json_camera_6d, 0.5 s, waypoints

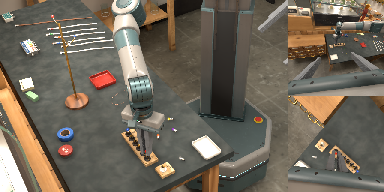R 8 180 1420, 7 77 64, -89 -24 39, 10. L 376 -148 1224, -67 62 40, -37 -75 55, 128. Camera 1898, -8 -77 -64
{"right": {"position": [0.008, 0.180, 1.420], "rotation": [-0.454, 0.593, -0.665, -0.888, -0.239, 0.393], "gripper": 0.010}, "left": {"position": [0.376, -0.148, 1.224], "rotation": [-0.640, -0.220, -0.736, -0.369, -0.753, 0.545], "gripper": 0.128}}

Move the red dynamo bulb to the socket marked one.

{"right": {"position": [0.008, 0.180, 1.425], "rotation": [-0.454, 0.593, -0.665, -0.888, -0.238, 0.393], "gripper": 0.008}, "left": {"position": [0.376, -0.148, 1.224], "rotation": [-0.640, -0.221, -0.736, -0.369, -0.752, 0.547], "gripper": 0.128}}
